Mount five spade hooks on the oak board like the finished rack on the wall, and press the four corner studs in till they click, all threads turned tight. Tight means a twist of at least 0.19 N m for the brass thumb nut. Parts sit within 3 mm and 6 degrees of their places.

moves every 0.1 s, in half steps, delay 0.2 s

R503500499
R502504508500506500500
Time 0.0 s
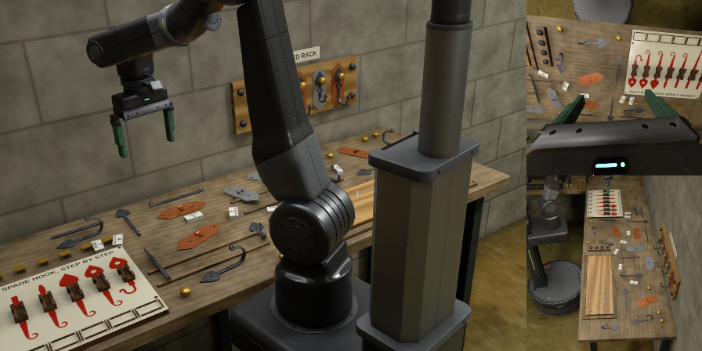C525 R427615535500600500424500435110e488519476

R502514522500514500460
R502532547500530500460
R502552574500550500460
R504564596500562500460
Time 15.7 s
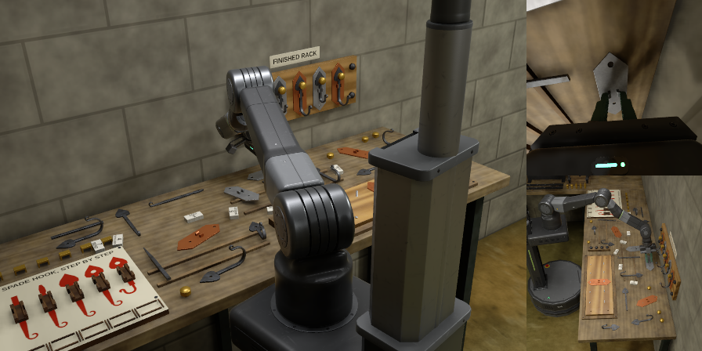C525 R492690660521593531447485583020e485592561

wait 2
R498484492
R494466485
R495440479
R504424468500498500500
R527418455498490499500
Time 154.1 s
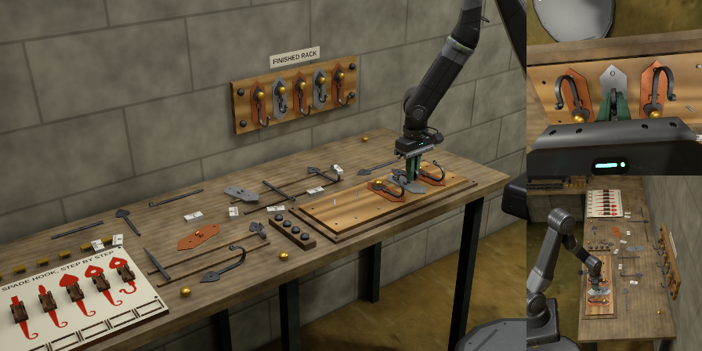C525 R598682613500600500415500448009e625538589

R503508499
R503508499
R502508501
R502510501
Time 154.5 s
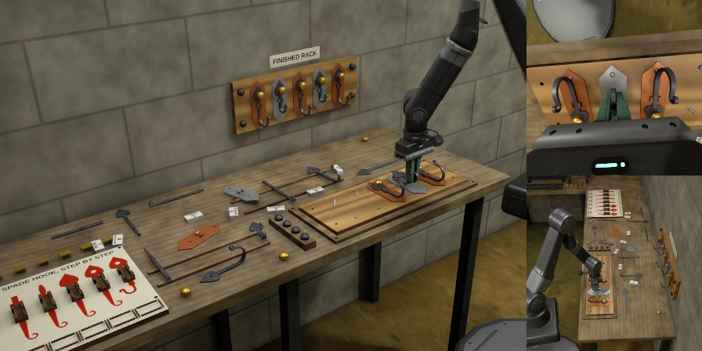C525 R598684612500600500415500448009e623539589

R503510499
R503510499
R503510499
R503506499
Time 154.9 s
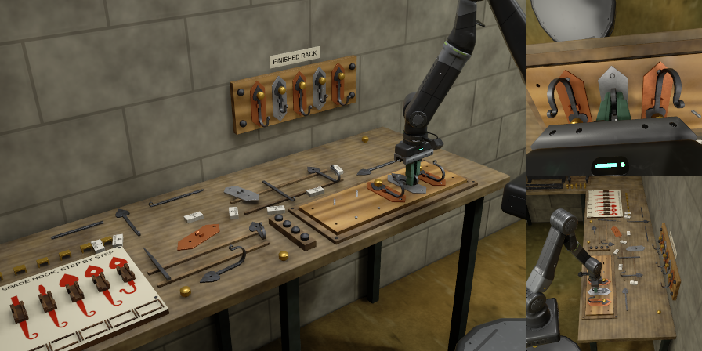C525 R598686612500600500415500448009e621541590

R503502499
hold
hold
R503498499500500500519
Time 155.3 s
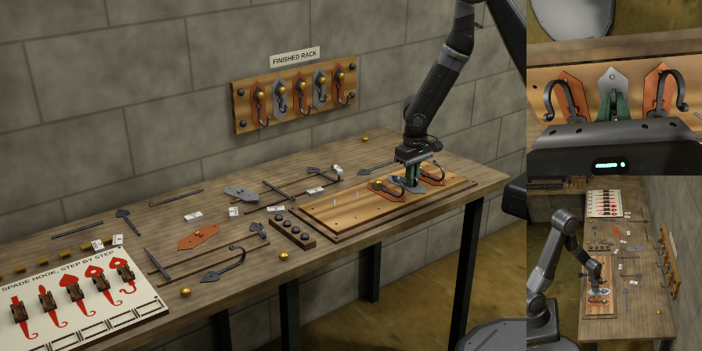C525 R598687612500600500415500448009e620541590

hold
hold
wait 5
R502484501
R502466501
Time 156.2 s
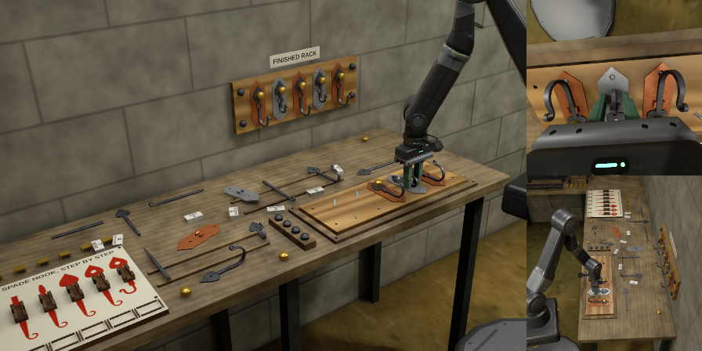C525 R598687612500600500415500448028e620541590

R501442507
R500428521500498500514
R498430558498486504500
R495444596499472506500
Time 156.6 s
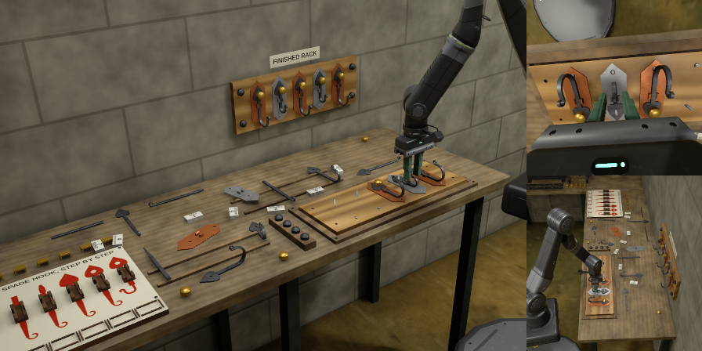C525 R598676614500600500415500447028e629534589

R493464621501464507500
R490480629502460508500
R491492632501458510500
R491496632501458510500
